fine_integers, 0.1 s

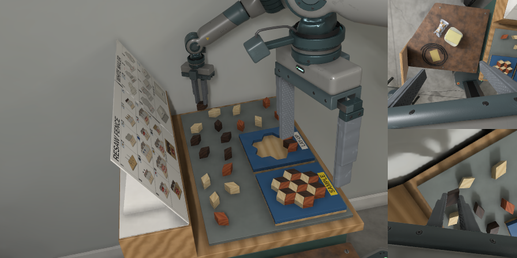R 462 -781 101, 0 -1 -100, -62 78 -1, 26. L 646 197 550, 0 0 -100, 0 -100 0, 128. Base. Camera 965 610 955, -26 -79 -56, -91 39 -13
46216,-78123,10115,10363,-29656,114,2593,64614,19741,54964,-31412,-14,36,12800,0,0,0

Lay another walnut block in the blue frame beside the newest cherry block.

44105,-74727,10154,13633,-28249,-18,1392,64616,19719,54966,-31419,-10,33,12800,2,1,4
